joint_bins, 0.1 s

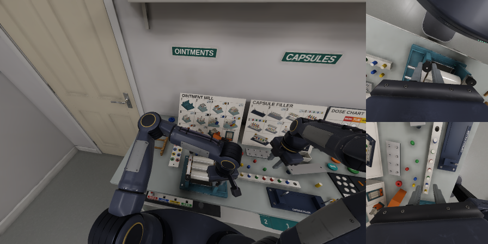R joints -25 17 -46 102 -8 59 60, 412 -340 174, 0 0 -100, -97 -26 0, 31. L joints -6 74 74 105 -72 90 -58, 300 -98 118, -1 0 -100, -28 96 0, 23. Torso joints 588. Base. Camera 54 14 707, 71 13 -69, 18 -98 0

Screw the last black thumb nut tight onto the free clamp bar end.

128 128 128 128 128 128 128 71 128 128 128 128 128 128 128 89 128 128 128 128
